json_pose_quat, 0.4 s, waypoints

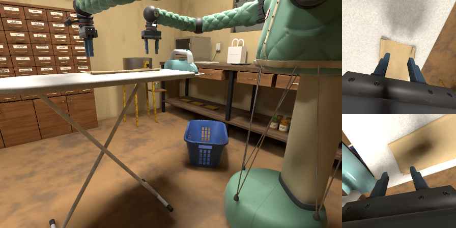R 752 -208 988, 0 0 -100, 81 59 0, 52. L 1006 62 978, 0 0 -100, 71 -70 0, 43. Camera 484 986 981, 12 -94 -31, -99 -12 0
{"right": {"position": [0.752, -0.208, 0.988], "rotation": [0.003, 0.455, 0.890, 0.000], "gripper": 0.052}, "left": {"position": [1.006, 0.062, 0.978], "rotation": [0.000, -0.922, -0.386, -0.001], "gripper": 0.043}}

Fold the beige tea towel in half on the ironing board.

{"right": {"position": [0.775, -0.219, 0.967], "rotation": [0.000, 0.658, 0.753, -0.001], "gripper": 0.042}, "left": {"position": [1.032, 0.036, 0.933], "rotation": [0.002, -0.916, -0.402, 0.001], "gripper": 0.028}}
